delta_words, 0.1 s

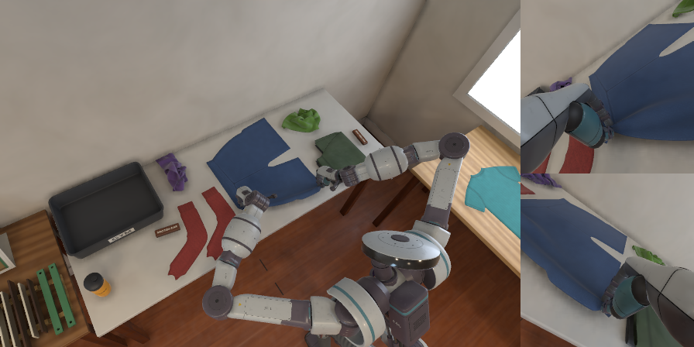R 456 1494 918, 1 100 0, -56 1 83, 0, tips 19 48 154, 27 66 155, 6 65 154. L 48 1503 785, 0 100 -1, 56 0 -83, 0, tips 22 -49 152, 29 -68 153, 5 -64 153. Base. Camera 1546, 7 84 54, 100 -8 0

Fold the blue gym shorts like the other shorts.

R up 7 away 1 tipaway 0t505530488i502481492m501493496 L left 1 up 5 away 1t502477490i500513495m501505498 B500500500
